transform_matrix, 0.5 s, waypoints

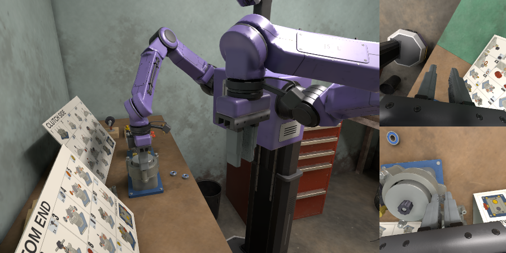R 487 -74 125, 0 0 -100, 18 98 0, 11. L 420 329 317, 0 0 -100, 100 7 0, 26. Base. Camera 718 639 534, -48 -81 -34, -86 51 -1
right matrix: -0.983 0.182 -0.001 0.487 0.182 0.983 0.005 -0.074 0.002 0.005 -1.000 0.125; gripper: 0.011
left matrix: -0.075 0.997 0.000 0.420 0.997 0.075 0.001 0.329 0.001 0.000 -1.000 0.317; gripper: 0.026
base: 0.000 0.000 0.000

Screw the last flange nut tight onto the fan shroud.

right matrix: -0.237 0.972 -0.002 0.487 0.972 0.237 0.002 -0.074 0.003 -0.001 -1.000 0.125; gripper: 0.000
left matrix: -0.074 0.997 0.000 0.421 0.997 0.074 0.001 0.329 0.001 0.000 -1.000 0.317
